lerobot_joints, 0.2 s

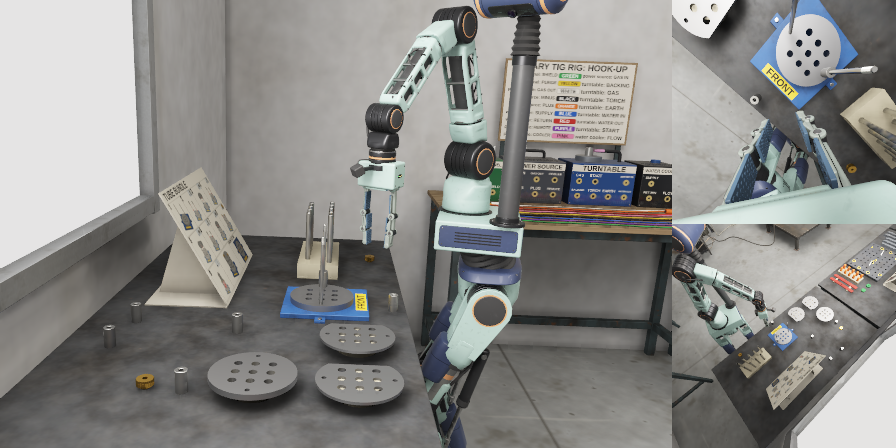R joints -52 13 8 123 -3 45 -10, 223 328 1012, 0 -1 -100, 96 -30 1, 44. Torso joints 399. Base. Camera 5 1666 1360, 23 -95 -23, -97 -24 4
{"j1.pos": -52.3, "j2.pos": 12.9, "j3.pos": 8.3, "j4.pos": 122.6, "j5.pos": -3.2, "j6.pos": 45.1, "j7.pos": -10.0, "grip.pos": 32, "t1.pos": 398.6, "forward.pos": 0.0, "left.pos": 0.0, "turn_left.pos": 0.0}

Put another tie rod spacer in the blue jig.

{"j1.pos": -57.2, "j2.pos": 17.3, "j3.pos": 9.8, "j4.pos": 123.1, "j5.pos": -5.0, "j6.pos": 40.5, "j7.pos": -2.8, "grip.pos": 32, "t1.pos": 398.6, "forward.pos": 0.0, "left.pos": 0.0, "turn_left.pos": 0.0}
